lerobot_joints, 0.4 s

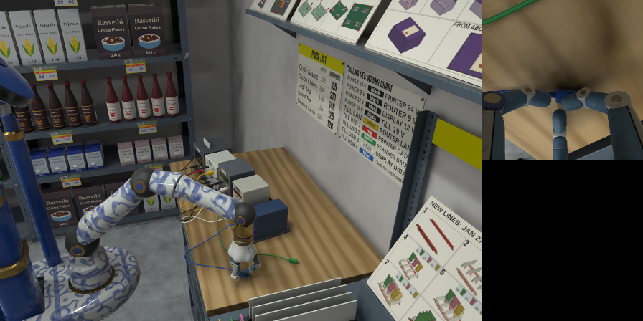R joints 23 42 -20 69 15 75 37, 515 -309 861, -3 4 -100, 17 -98 -5, 15, tips 0 -24 132, 11 1 130, -11 2 130. Torso joints 388. Base. Camera 114 -1173 1790, 38 80 -46, 90 -43 -2
{"j1.pos": 22.9, "j2.pos": 41.5, "j3.pos": -20.5, "j4.pos": 68.7, "j5.pos": 14.6, "j6.pos": 75.3, "j7.pos": 37.0, "grip.pos": 11, "thumb_x.pos": 0.0, "thumb_y.pos": -24.4, "thumb_z.pos": 132.2, "index_x.pos": 10.9, "index_y.pos": 1.4, "index_z.pos": 129.9, "middle_x.pos": -11.3, "middle_y.pos": 2.0, "middle_z.pos": 129.6, "t1.pos": 388.2, "forward.pos": 0.0, "left.pos": 0.0, "turn_left.pos": 0.0}

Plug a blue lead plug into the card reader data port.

{"j1.pos": 22.2, "j2.pos": 39.4, "j3.pos": -20.8, "j4.pos": 72.3, "j5.pos": 14.3, "j6.pos": 72.6, "j7.pos": 37.1, "grip.pos": 21, "thumb_x.pos": 0.0, "thumb_y.pos": -21.4, "thumb_z.pos": 132.6, "index_x.pos": 21.9, "index_y.pos": 10.7, "index_z.pos": 132.9, "middle_x.pos": -21.9, "middle_y.pos": 11.1, "middle_z.pos": 132.6, "t1.pos": 388.1, "forward.pos": 0.0, "left.pos": 0.0, "turn_left.pos": 0.0}
